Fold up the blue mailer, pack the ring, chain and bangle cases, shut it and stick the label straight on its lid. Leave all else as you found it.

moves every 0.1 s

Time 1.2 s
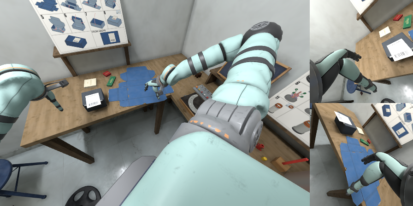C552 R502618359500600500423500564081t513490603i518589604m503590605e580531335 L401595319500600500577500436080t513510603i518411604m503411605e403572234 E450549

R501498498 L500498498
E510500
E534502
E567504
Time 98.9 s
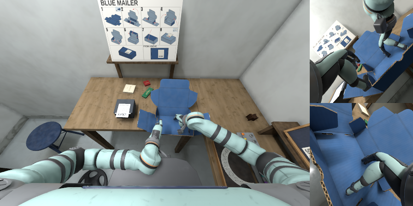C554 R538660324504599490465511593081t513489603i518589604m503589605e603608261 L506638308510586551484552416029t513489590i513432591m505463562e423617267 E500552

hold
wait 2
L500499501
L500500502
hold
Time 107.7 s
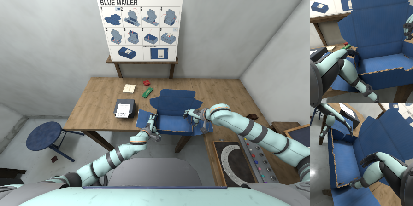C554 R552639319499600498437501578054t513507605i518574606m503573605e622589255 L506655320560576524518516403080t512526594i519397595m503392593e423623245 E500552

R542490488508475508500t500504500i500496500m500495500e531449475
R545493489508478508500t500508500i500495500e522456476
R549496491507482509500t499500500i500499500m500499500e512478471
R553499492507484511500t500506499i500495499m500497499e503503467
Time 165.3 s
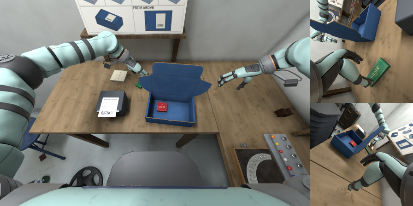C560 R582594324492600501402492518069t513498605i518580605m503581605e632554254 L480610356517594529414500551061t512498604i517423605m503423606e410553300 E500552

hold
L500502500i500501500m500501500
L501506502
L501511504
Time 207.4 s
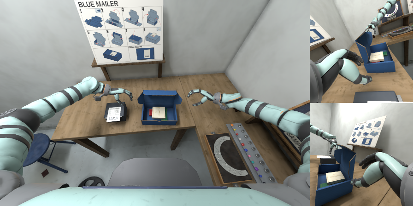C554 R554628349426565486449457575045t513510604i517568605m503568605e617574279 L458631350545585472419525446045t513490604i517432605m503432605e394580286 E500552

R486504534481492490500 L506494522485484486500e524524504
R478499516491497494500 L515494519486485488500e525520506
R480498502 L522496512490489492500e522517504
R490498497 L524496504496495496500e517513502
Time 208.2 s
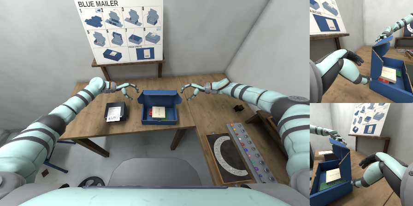C554 R547629358434568469440476576045t513510604i517568605m503568605e605571293 L469629359566568467438524425045t513490604i517432605m503432605e406591288 E500552

R499499499
hold
hold
hold
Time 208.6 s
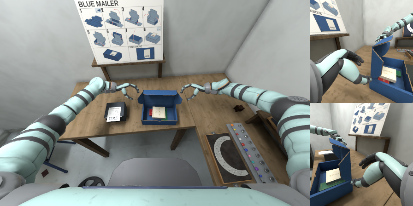C554 R547629358434568469440476576045t513510604i517568605m503568605e605571293 L469629359566568467438524425045t513490604i517432605m503432605e406592288 E500552

hold
R499498498
hold
hold
hold
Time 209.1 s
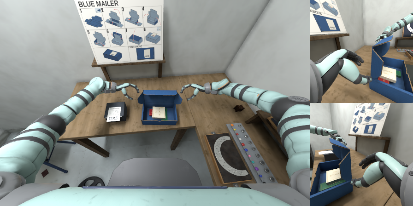C554 R547629358434568469440476576045t513510604i517568605m503568605e606571293 L469629359566568467438524425045t513490604i517432605m503432605e407591288 E500552

R496498498 L504499499
R491498498501499500500 L509499498501500500500
R486499498 L513498497
R484499498501500500500 L516498497501500500500
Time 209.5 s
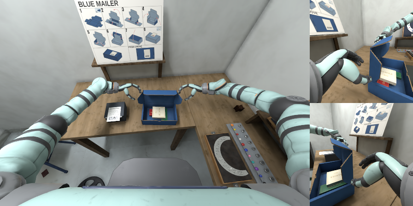C554 R542629358434569469439475576045t513510604i517568605m503568605e605571293 L473629358566568468438525426045t513490604i517432605m503432605e407592288 E500552

R483498497 L517498497501500499500
R483498497501500501500 L516498496
R484498494502500501500 L515499493502500499500
R486499491503500501500 L514500490503501499500
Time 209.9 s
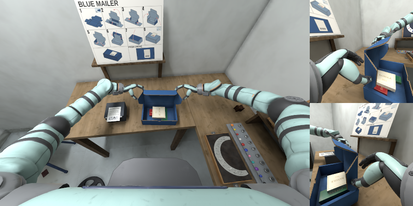C554 R535629356433569471440473575045t513510604i517568605m503568605e604572293 L481629357567568469438528426045t513490604i517432605m503432605e409594288 E500552

R487500488505499502500 L512500488505501498500
R488501487506499503500 L511500487506501497500
R490500488505499503500 L510500489505501497500
R492500491505499502500 L508500491505501498500
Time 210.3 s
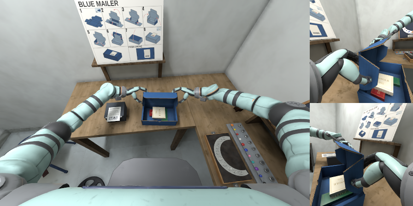C554 R531630352431568475440465572046t512509604i517568605m503568605e606575291 L485630352569568474438535430046t512490604i517432605m503432605e409598284 E500552

R495501493506499502500 L504501492506501498500
R498502492507498503500t501502500i501500500 L501502492506502497500
R499503490508497504500 L500503490508503496500t501498500
R500503489510497504500 L500504489511504495500i501501500
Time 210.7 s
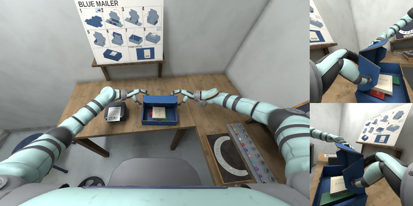C554 R530631349429568481439454565046t513509604i518568605m503568605e607579287 L486631349571567479438546437046t512490604i517431605m503432605e410602280 E500552

R500504489511497504500t500503500 L500504490511505496500
R500505490511496505500 L501505490511506497500
R499506491511496505500i500499500 L501505491511507498500
R499507491511496504500 L501505492510508499500
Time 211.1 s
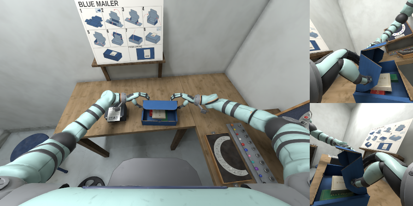C554 R530634345425565488439440553045t513510604i518569605m503568605e607586283 L486633346572568484434558452046t513490604i518432605m503432605e413606277 E500552

R500507491511495504500 L501505492510508500500
R500507491511494504500 L501506492510508500500t500498501
R500508492511494503500 L501506492510509501500
R500509492511494503500t500502501i499498500 L501507493511509501500
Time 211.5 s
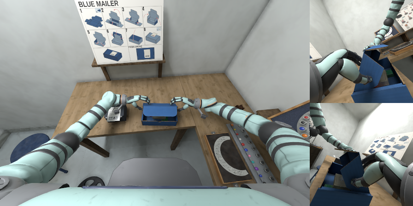C554 R530638342423563492439429536045t513511604i518569605m503568605e604591282 L486637343570570485429564470046t513491605i518432605m503432605e416607278 E500552

R500508493510494503500 L501508493510508500500t500497500
R499508494509493502500 L501508493509507499500i500503500m500502499
R499507496508493502500t500501500i500497500 L500507495508507499500t500494499i500505500m500503499
R500505497506495501500 L500505496506505499500
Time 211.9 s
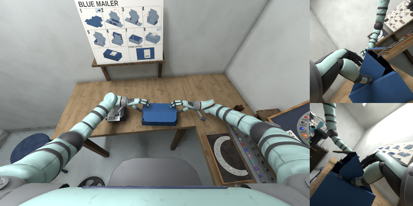C554 R530641340421561493439423520043t513513605i517568605m503568605e599594283 L486640341570571488428568487043t513489605i518432605m503434605e419607279 E500552

R499502497503497500500t500500499 L501502497503503500500t500494499i500506500m500502500
hold
R499500499500500500500t499496500
Lt499497500i500503500
R500499498t499494500i501501499m500501500 Lt499499500i500502500m500499500
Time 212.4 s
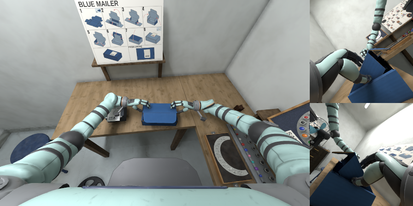C554 R530642340421561493439423518041t513514604i517567605m503568605e598594284 L486641341569571487428568489041t513488604i518433605m503435605e420607279 E500552

R508498498t499486500i501508500m500507500 Lt499500500
R516496498t499484499i500509500m500508500 Lt500501500i500501500
R513495496500504496500t499483499m500506500
R504493492499509492500t500493500
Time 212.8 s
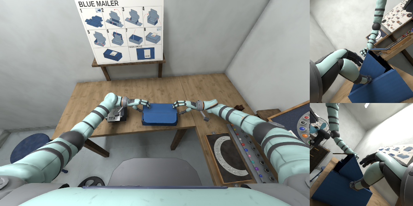C554 R535641339423563495437425519062t512500604i518575605m503575605e603593281 L486641340569571487428568489043t513489605i518433606m503434605e420607279 E500552

R500489488499514488500t500501500i500501500
R498486485499518484500t501505501
R497484483499520483500
R497484483499520483500
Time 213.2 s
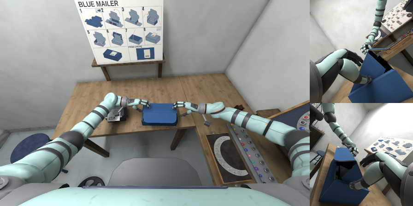C554 R535637334440579511429440538061t513502605i518576605m503576605e618584271 L486641341569571487428568489043t513490605i518433606m503434605e419607279 E500552

R496485484499520483500t500501500 Li500501500
R495485485500520483500
R491484484500522486500
R486485483500523490500
